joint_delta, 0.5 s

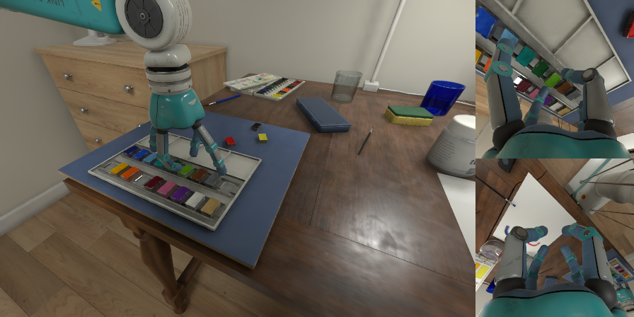R joints 71 77 -59 134 97 -90 -18, 336 -271 209, 1 1 -100, 0 100 1, 34, tips 0 -24 123, 24 0 123, 0 24 123, -24 0 123. L joints 55 65 -70 121 -108 78 69, 369 271 45, 0 -1 -100, 100 3 0, 31, tips 0 22 123, 76 0 121, 0 -22 123, -76 0 122. Torso joints 420. Base. Head 29 37. Camera 153 42 267, 70 39 -60, 48 -87 0

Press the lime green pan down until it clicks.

R499499499499499500500500t500500500i500500500m500500500r500500500 L507479485451499484475502t500500500i519500488m500499500r484500490 B500500500 E501500
